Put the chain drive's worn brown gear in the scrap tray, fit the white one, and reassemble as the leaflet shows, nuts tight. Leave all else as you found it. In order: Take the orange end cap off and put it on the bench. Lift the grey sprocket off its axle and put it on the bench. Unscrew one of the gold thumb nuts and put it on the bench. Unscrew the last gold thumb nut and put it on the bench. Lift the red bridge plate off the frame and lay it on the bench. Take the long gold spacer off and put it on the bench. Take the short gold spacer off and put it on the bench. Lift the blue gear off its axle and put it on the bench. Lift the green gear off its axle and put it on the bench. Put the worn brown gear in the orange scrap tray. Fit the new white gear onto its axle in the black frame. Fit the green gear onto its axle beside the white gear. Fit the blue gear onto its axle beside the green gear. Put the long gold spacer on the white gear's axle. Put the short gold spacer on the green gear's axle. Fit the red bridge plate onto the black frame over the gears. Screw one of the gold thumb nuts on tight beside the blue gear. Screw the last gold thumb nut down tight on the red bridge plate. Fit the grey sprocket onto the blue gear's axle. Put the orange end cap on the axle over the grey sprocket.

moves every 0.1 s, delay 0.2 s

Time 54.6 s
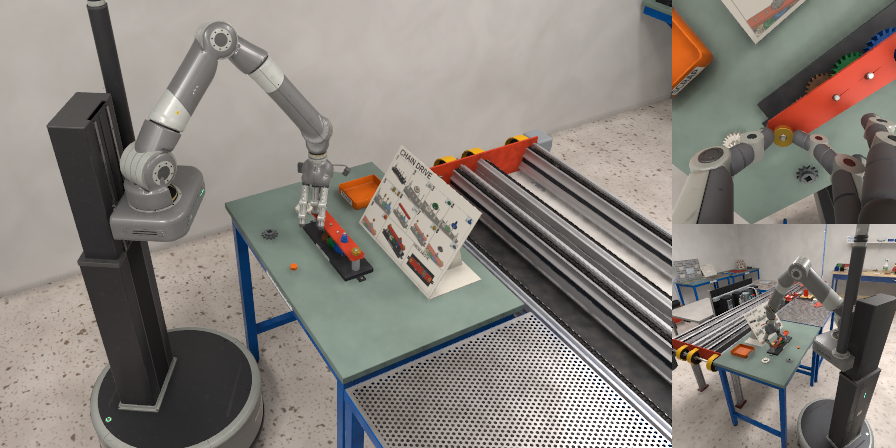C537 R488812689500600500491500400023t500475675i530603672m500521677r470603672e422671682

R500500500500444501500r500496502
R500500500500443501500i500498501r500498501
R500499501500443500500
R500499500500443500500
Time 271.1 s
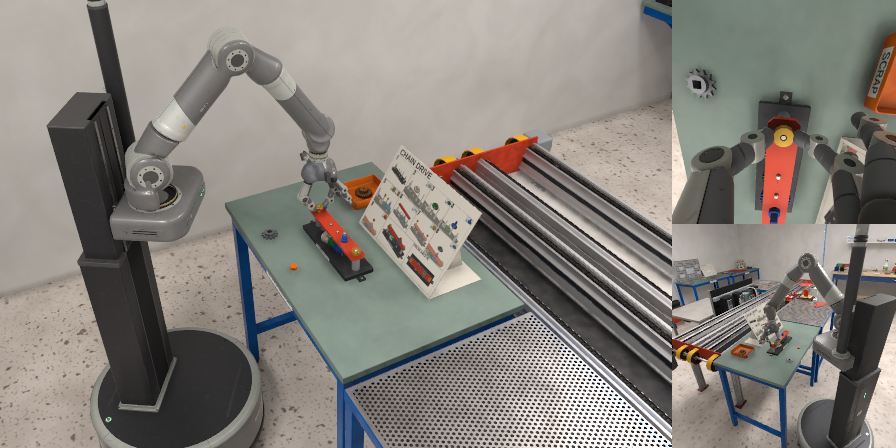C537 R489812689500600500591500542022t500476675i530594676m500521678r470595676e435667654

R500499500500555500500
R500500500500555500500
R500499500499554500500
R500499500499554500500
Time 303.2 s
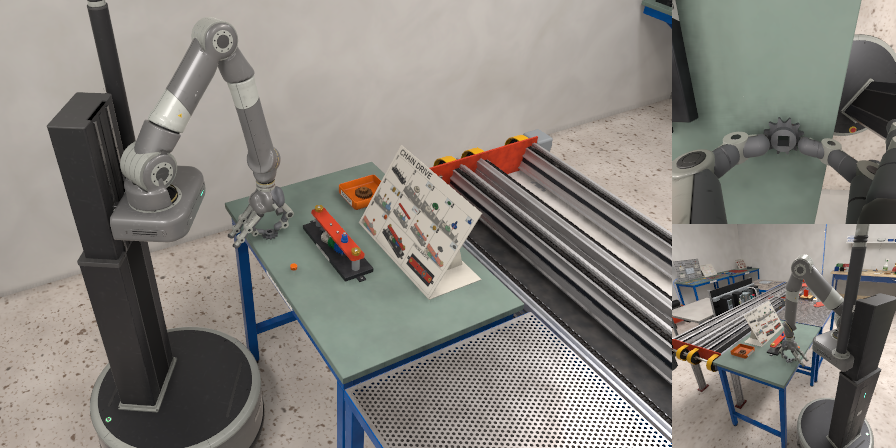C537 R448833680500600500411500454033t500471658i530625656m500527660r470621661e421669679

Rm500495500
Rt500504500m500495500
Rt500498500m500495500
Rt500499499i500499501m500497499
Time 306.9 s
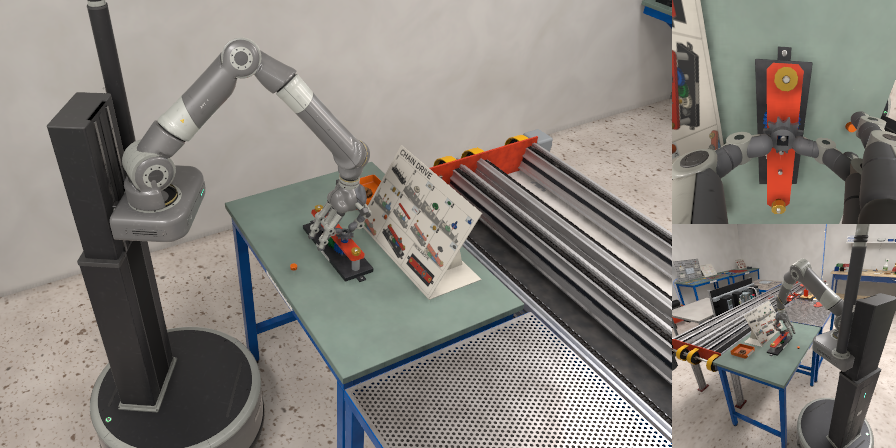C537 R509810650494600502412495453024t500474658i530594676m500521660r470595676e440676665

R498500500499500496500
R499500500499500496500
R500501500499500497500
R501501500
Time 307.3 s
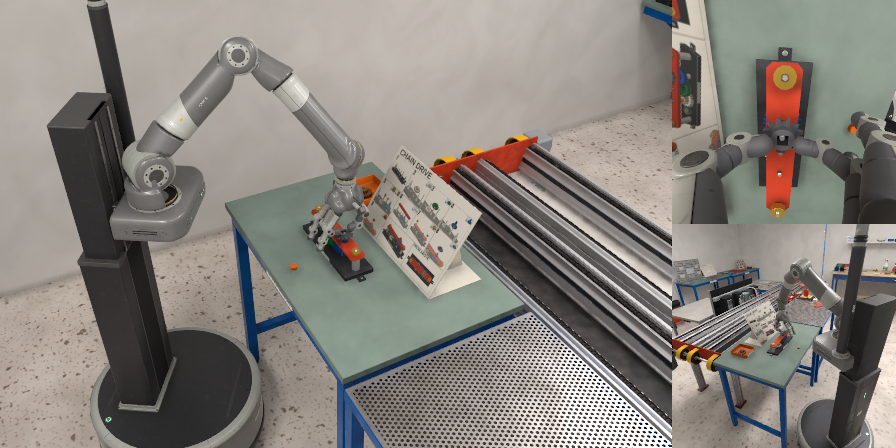C537 R508810650499600501412499453024t500474658i530594676m500521660r470595676e438675666

hold
hold
R500500499
hold
R500500500
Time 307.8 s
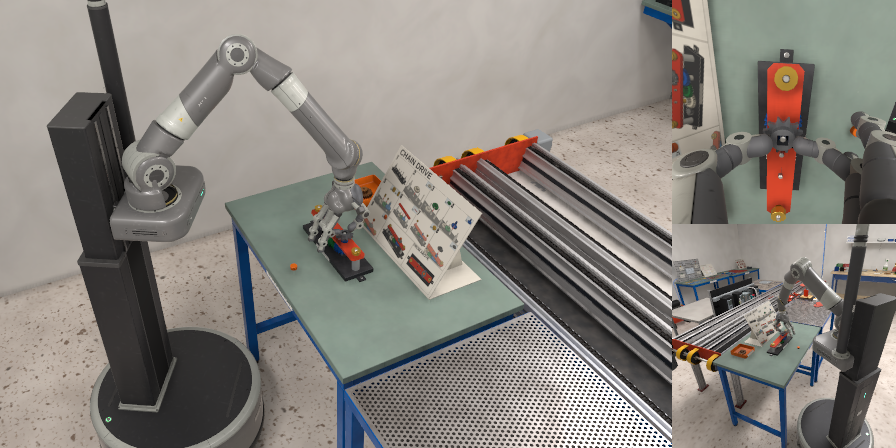C537 R509810650500600500412500453024t500474658i530594676m500521660r470595676e438674666

hold
R500502500
R500506500
R500507500
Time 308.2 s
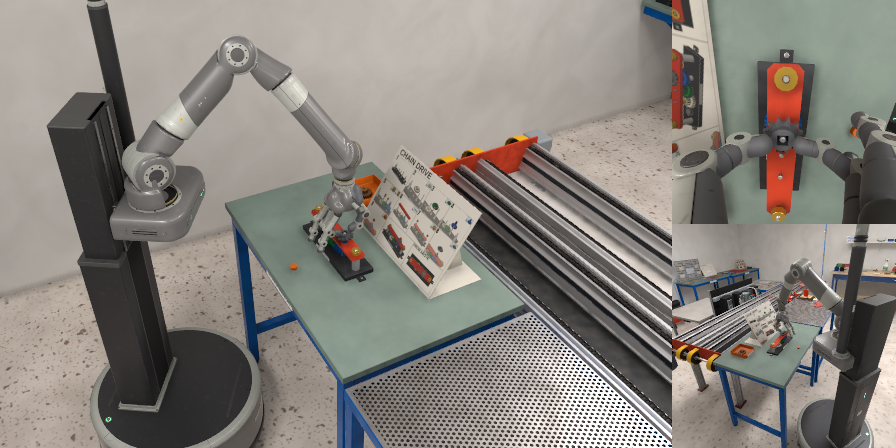C537 R509811650500600500412500453024t500474658i530594676m500521660r470595676e438674666

hold
hold
hold
Rt500506497m500492496r500499500
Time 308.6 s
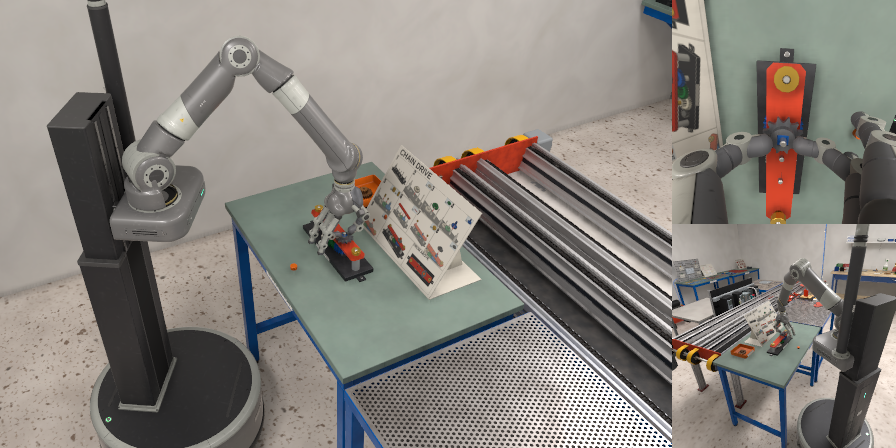C537 R509813650500600500412500453024t500474658i530594676m500521660r470595676e439676667

Rt500502499m500497499r500499500
R499500500t500499500m500501500r500501500
Rt500497500m500502500r500501500
R500500500t500496500m500504500
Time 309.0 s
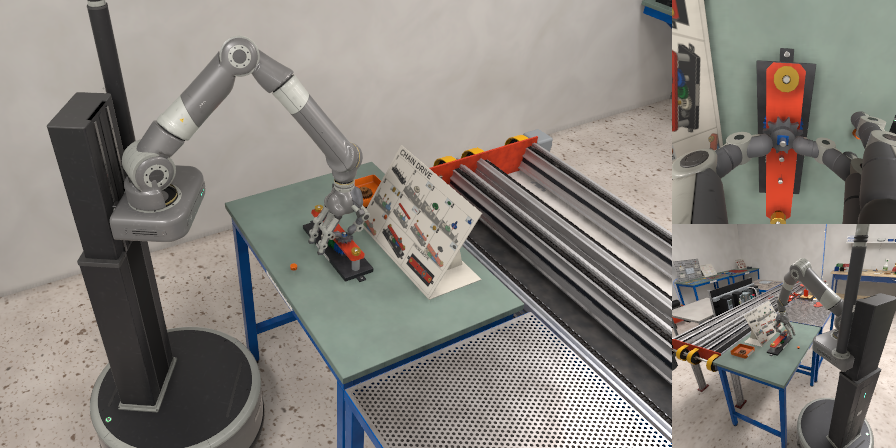C537 R509813650500600500412500453024t500474658i530594676m500521661r470594677e439676667

Rt500495500m500505500
Rt500498500i500515492m500505500r500514492
Ri500520489r500521487
Ri500523485r500520487
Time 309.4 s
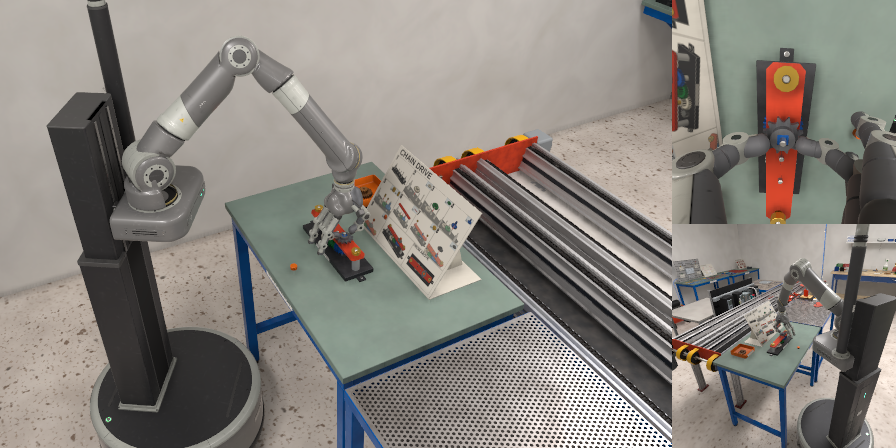C537 R509813650500600500412500453032t500470658i530595676m500525661r470596676e439676667

Rt500501500i500516489r500515489
R500498500i500511491r500510492
R498488499i500506495r500507494
R494478498t500505500i500502498m500495500r500504496
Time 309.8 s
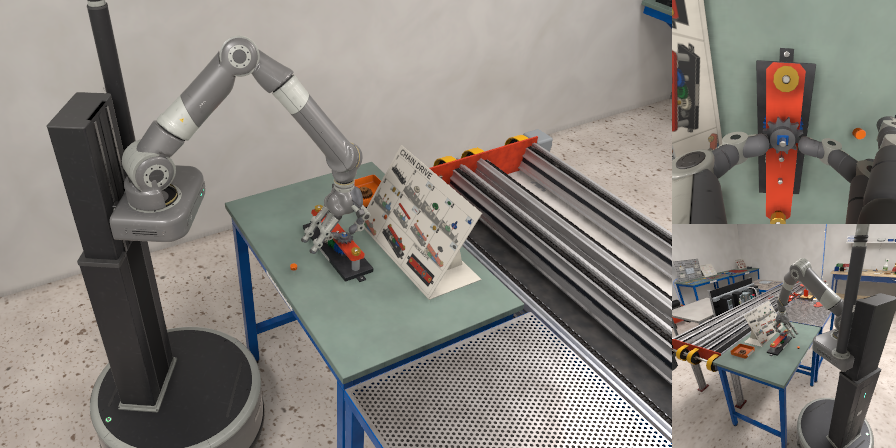C537 R509813650500600500412500453034t500470658i530620661m500527661r470619662e439676667

R482476494t500502499m500497498r500502499
R469480490t500503498i500501499m500494497r500497503
R460492488t500499500i500504497m500499500r500501500
R457504487t500501499i500502498m500496499r500498502
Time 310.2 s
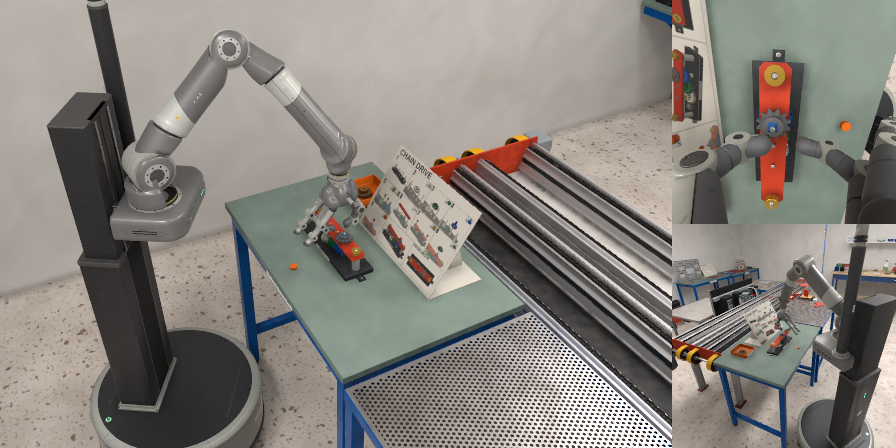C537 R503804648501600500411501453028t500473658i530621660m500524660r470624657e433670665

R458513487t500501501i500504496m500500502r500502498
R459518487500500501500t500501500i500502498m500498500r500500499
R462524488t500504499i500496503m500495498r500497502
R467530490t500501500i500501499m500501500r500502499
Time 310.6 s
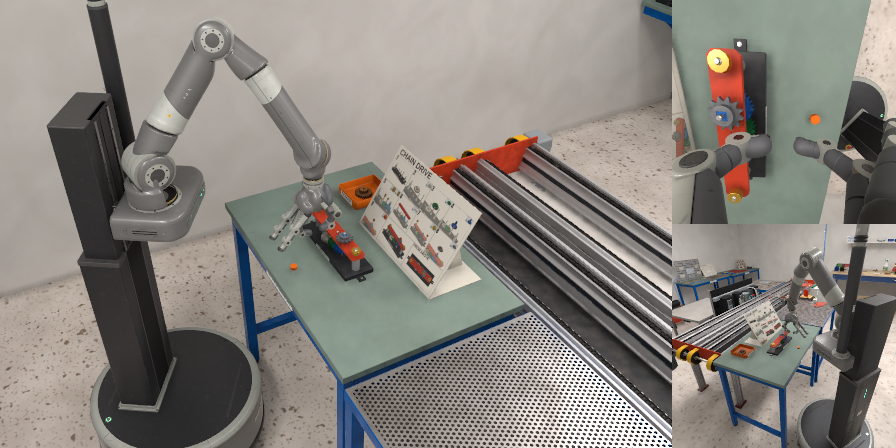C537 R485807642501600500412501453025t500474657i530623658m500522660r470623658e424662661

R474536492m500502501
R482538494
R490532496e525515488
R496523499e519512489
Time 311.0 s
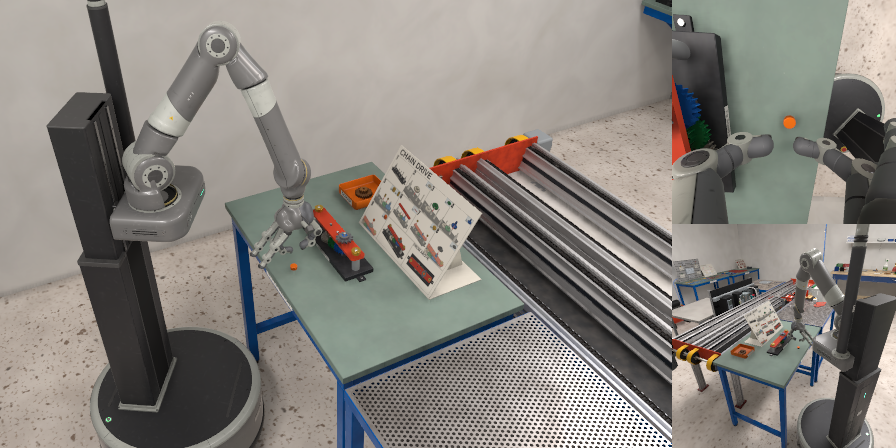C537 R471821638500600500412500453023t500475657i530624658m500522660r470625657e428663658

R499511500
R500503500
hold
R500500500
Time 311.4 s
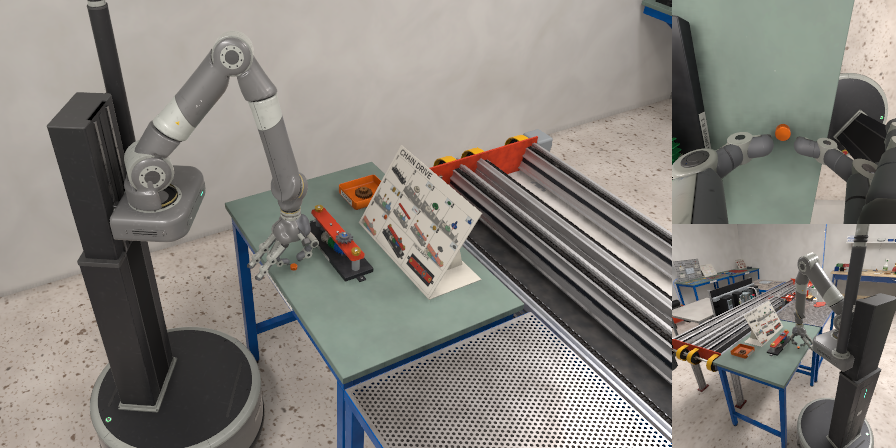C537 R470829638500600500412500453024t500475657i530624657m500522660r470625657e436669654

hold
R500505500
R500509500
R500511500
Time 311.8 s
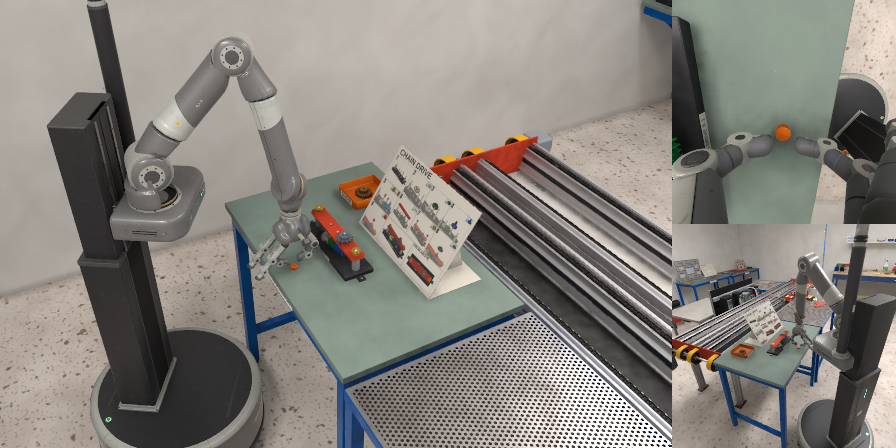C537 R470830638500600500412500453024t500475657i530624657m500522660r470625657e436669654

R500509500
R499505501
hold
R500500500
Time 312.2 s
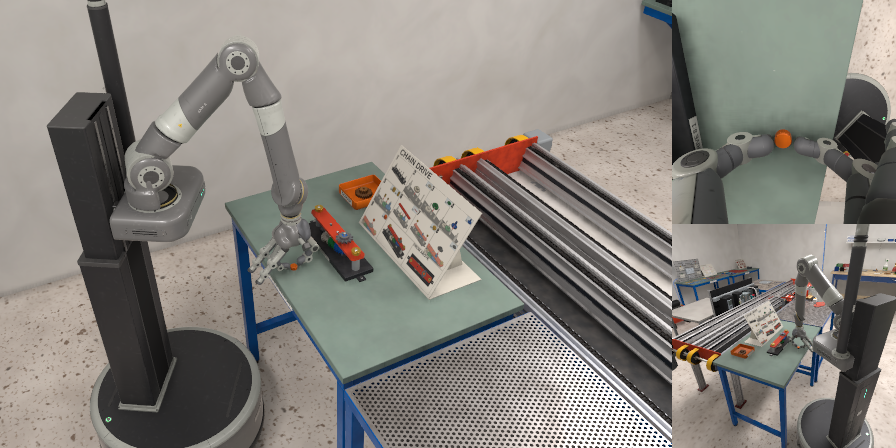C537 R470834638500600500412500453024t500475657i530624657m500522660r470625657e440671652

Rt500504500m500496500
Rt500505500m500495500
Rm500495500
Rt500504500m500495500
Rm500495500
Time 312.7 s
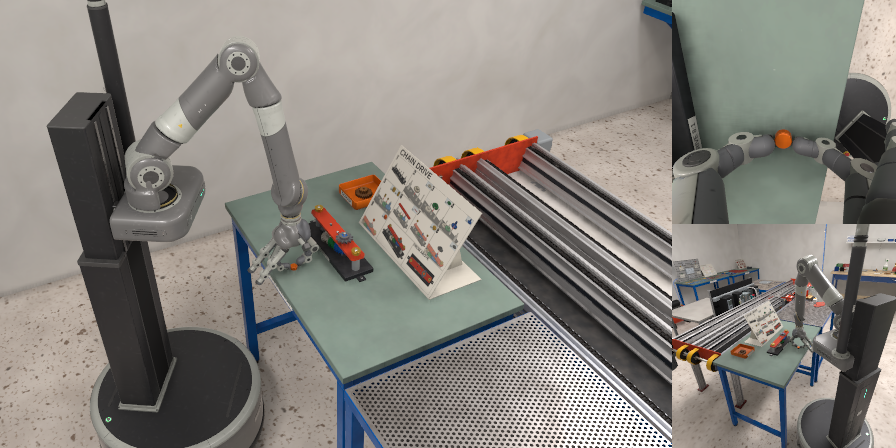C537 R470834638500600500412500453019t500478657i530624657m500520660r470625657e440672652

Rt500500499i500499501m500497498r500498501
Rt500502498i500494505m500493496r500494505
Rt500505497i500493506m500490494r500493506
R500499500i500492506r500492506
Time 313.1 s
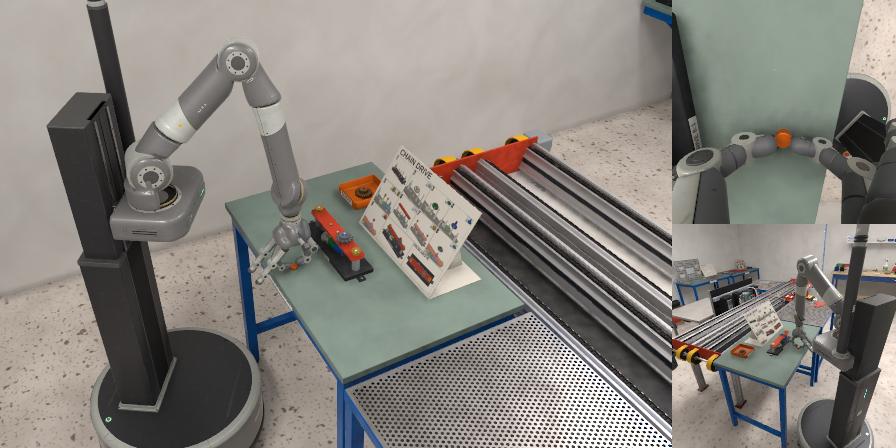C537 R470834638500600500412500453015t500479658i530624657m500517660r470623658e440671652

R500494500t500507497i500492506m500490495r500492506
R502486500i500492506r500492506
R507474502i500492505r500492505
R515464504i500492505r500492505
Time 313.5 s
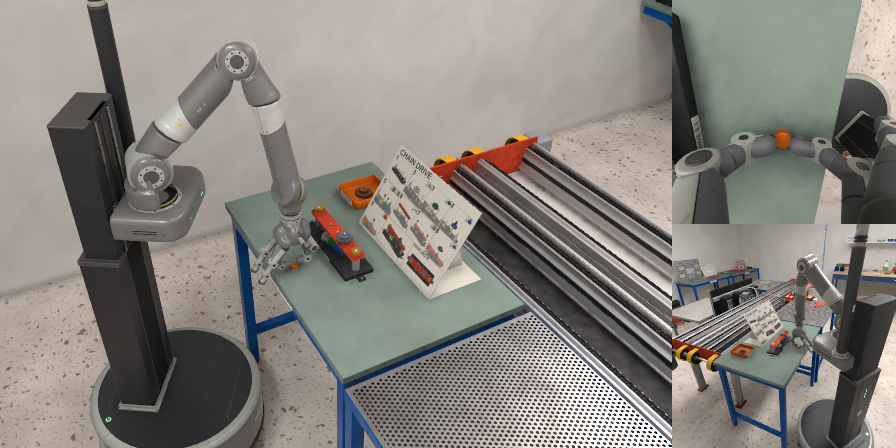C537 R470832638500600500412500453014t500479658i530614665m500516660r470614665e439671652

R526462508i500492505r500492505
R536465511i500492505r500492505
R543472513i500492505r500492505
R548478514i500492504r500493504
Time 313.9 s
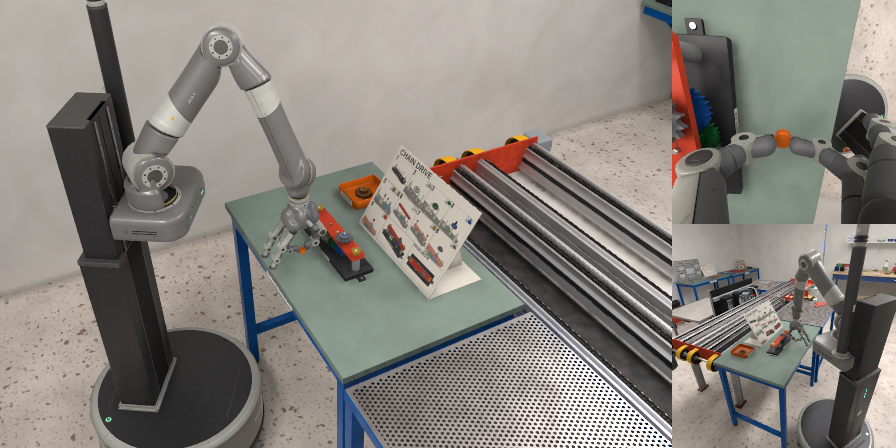C537 R478817641501600500412501453014t500479658i530605671m500516660r470605671e430665658

R550483515
R548486515
R539493512
R527498508
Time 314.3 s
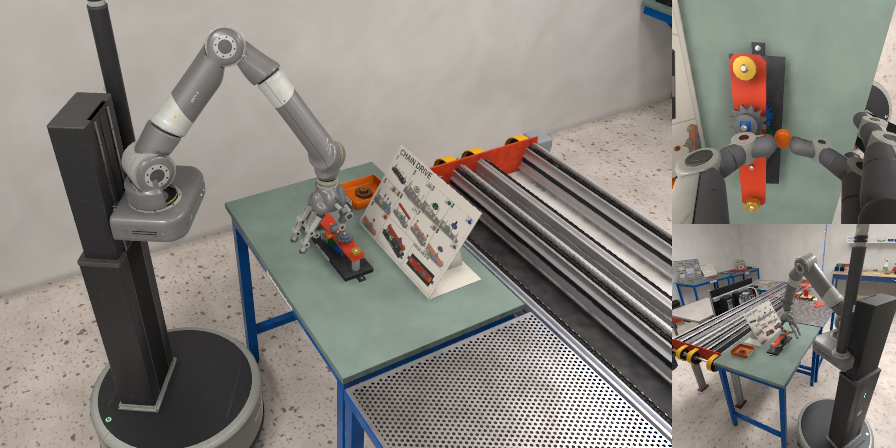C537 R499808647500600500412500453014t500479658i530596676m500516660r470597676e431668664

R514500504
hold
hold
hold
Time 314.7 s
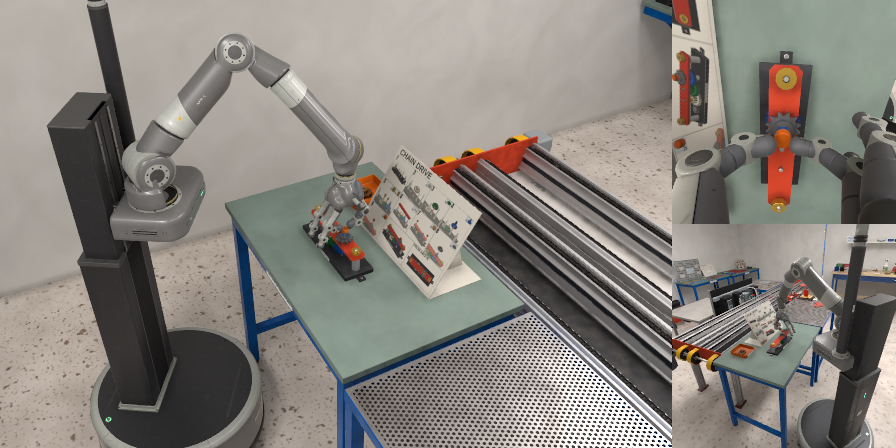C537 R509807650500600500412499453014t500479658i530596676m500516660r470597676e436673667

R499502500501500498500
R499503500501500497500
R499504499
R500506500
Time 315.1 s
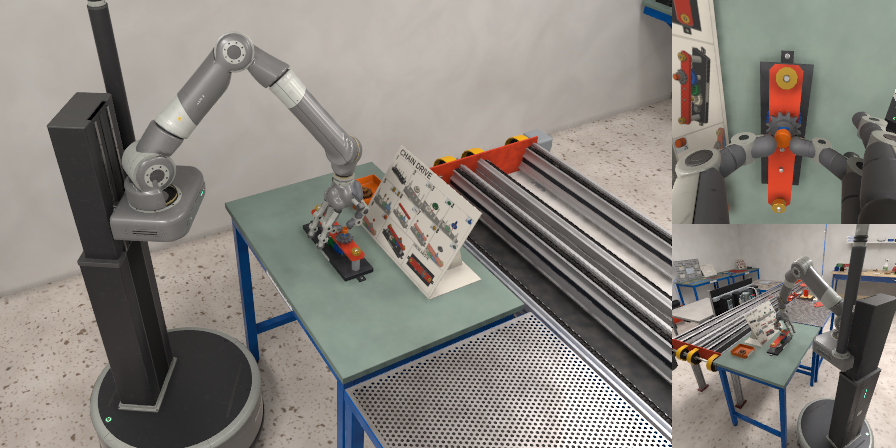C537 R509807650502600501412502453014t500479658i530596676m500516660r470597676e436673666

R500508500
R500507500
R500506499
R500507500
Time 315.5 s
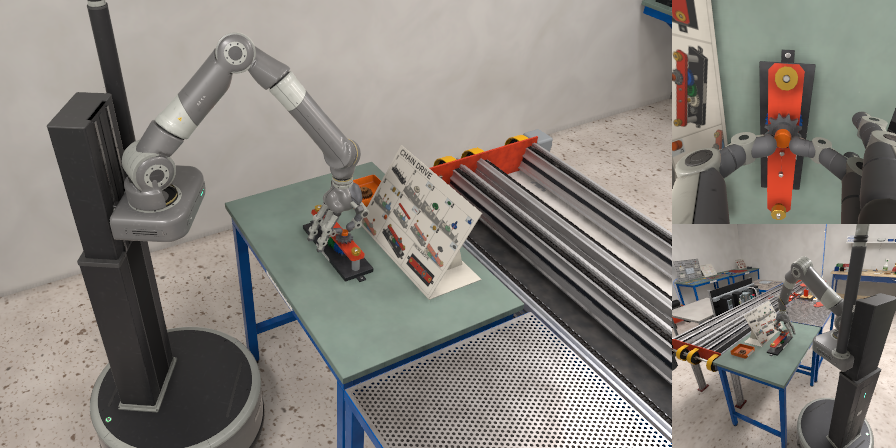C537 R509810650502600501412503453014t500479658i530596676m500516660r470597676e436673666

R500507500
Rt500507496i500499500m500490497
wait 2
R500503500
R500500500
R500498500
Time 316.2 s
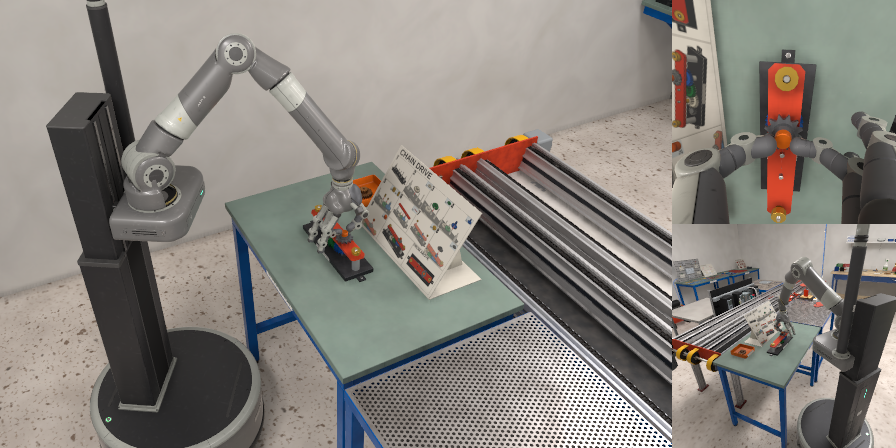C537 R509811650503600501412503453015t500479657i530595676m500517659r470597676e437674666

R500496500
R500496500
Rt500509496m500490496
hold
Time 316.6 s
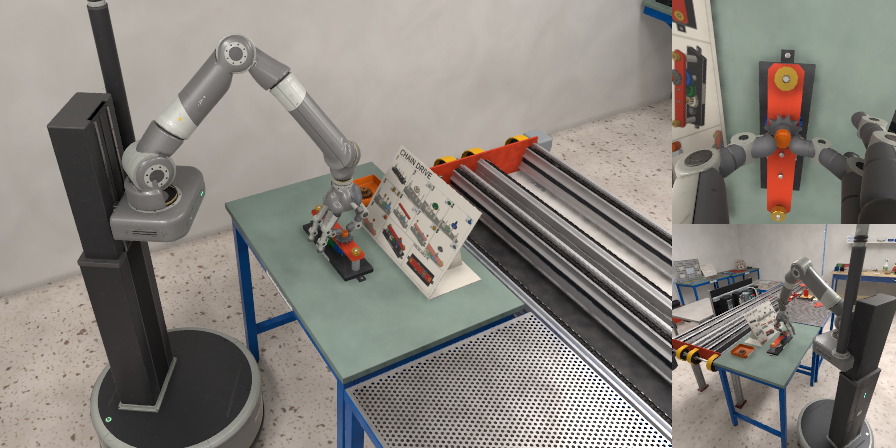C537 R509810650502600501412502453014t500479658i530595676m500516660r470597676e437674666

hold
Rt500506496m500492496
Rt500502498m500497498
Rt500499500m500501500
Rt500497500m500502500
Rt500496500m500504500
Rt500495500i500509496m500506500r500508496
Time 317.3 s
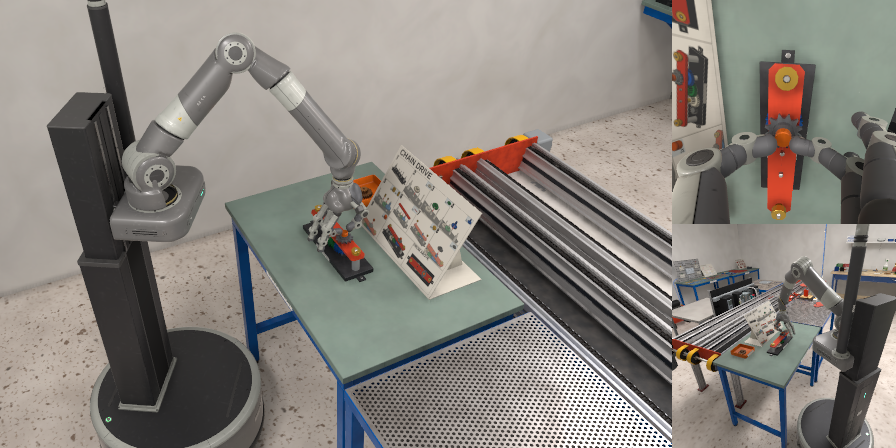C537 R509809650503600501412503453014t500479659i530595676m500517661r470597676e436673666

Ri500519490m500505499r500516491
Rt500499499i500520488m500503499r500520487
Ri500516489m500501499r500516488
Ri500512490r500512490
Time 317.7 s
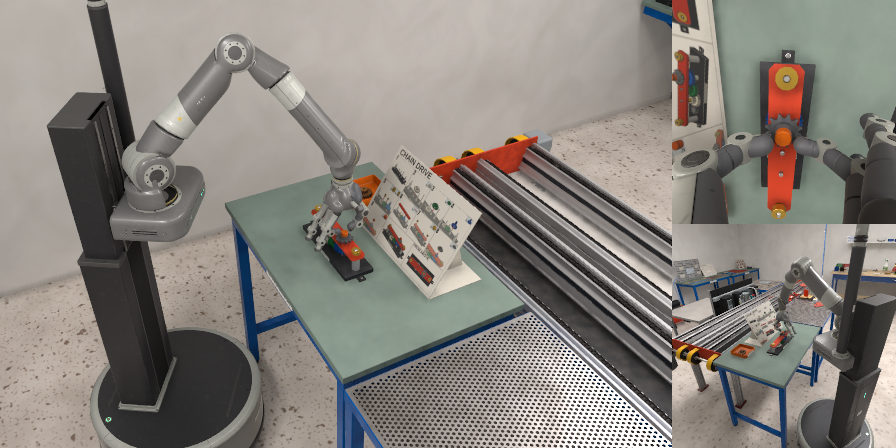C537 R509809650503600501412503453024t500475659i530607670m500522661r470608670e436673666

R500498500i500509493r500508493
R499488500i500506495r500505496
R499476499t500496500m500504500r500503498e488487494
R496469499t500488500i500501499m500512500
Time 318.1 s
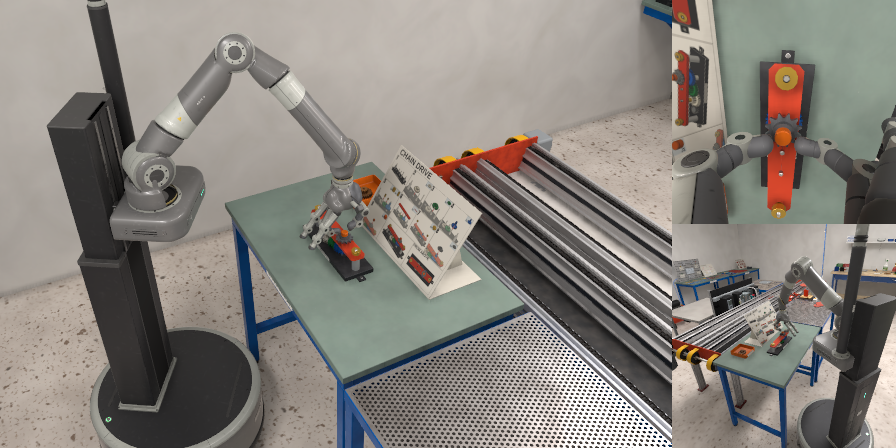C537 R509808650503600501412503453024t500475658i530623658m500523660r470622659e436673666

R492466498
R488461498
R484455497
R481452497
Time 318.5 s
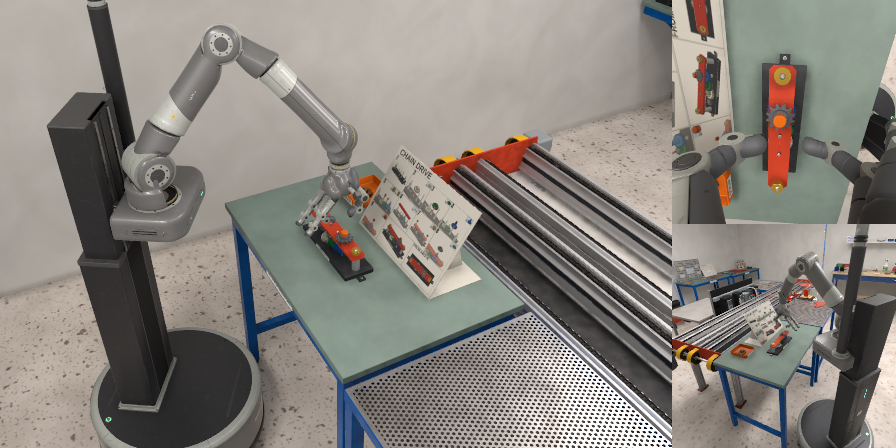C537 R506794649503600501412503453044t500466658i530624657m500533660r470625657e429666664

R481454496
R485464497
R489475498
R495487499
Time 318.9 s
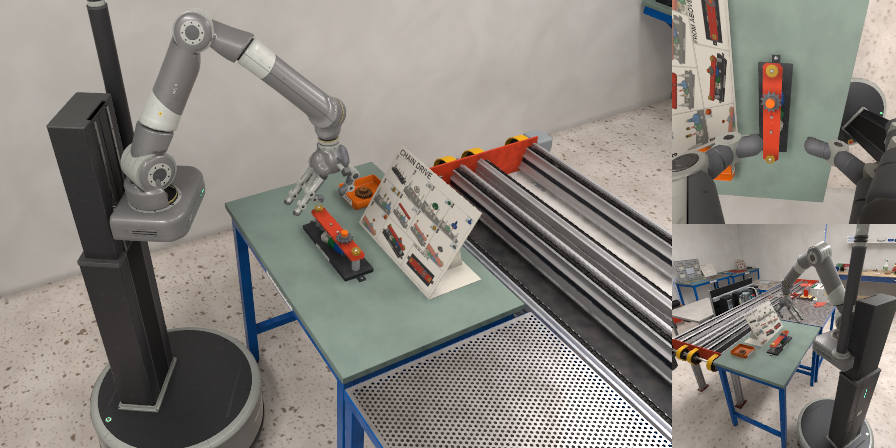C537 R498774648504600501412504453048t500463658i530624657m500535660r470624657e413655658

R499496499
hold
R500500500
hold
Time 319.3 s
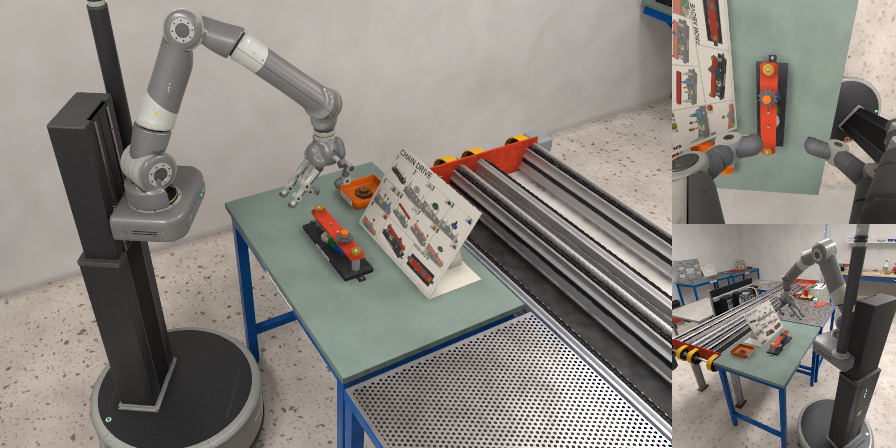C537 R496770647503600501412503453049t500463658i530624657m500535660r470624657e408652655

hold
hold
hold
hold
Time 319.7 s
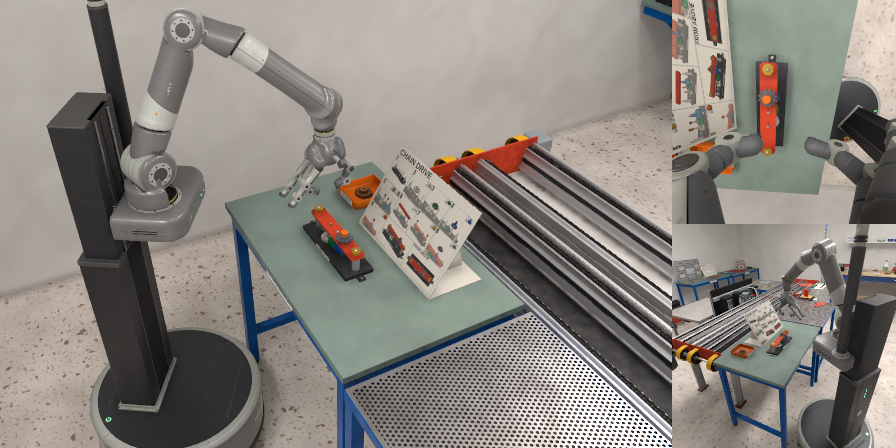C537 R496769647503600501412503453049t500463658i530624657m500535660r470624657e408652655

hold
hold
hold
hold
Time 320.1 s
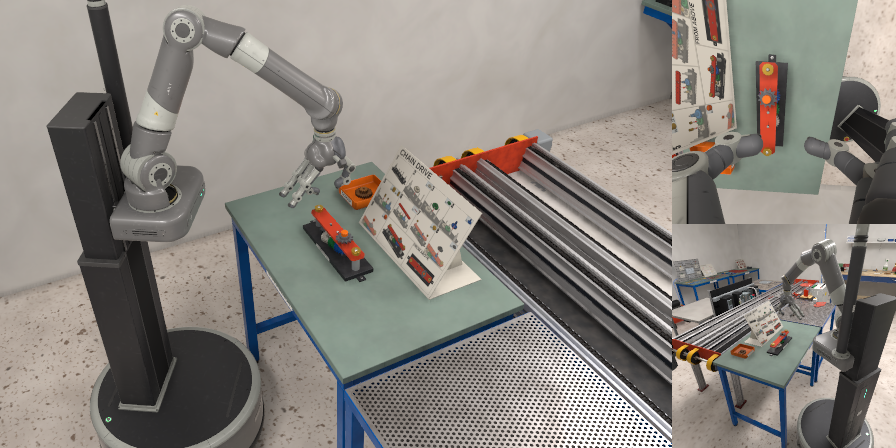C537 R496769647503600501412503453049t500463658i530624657m500535660r470624657e408652655

done
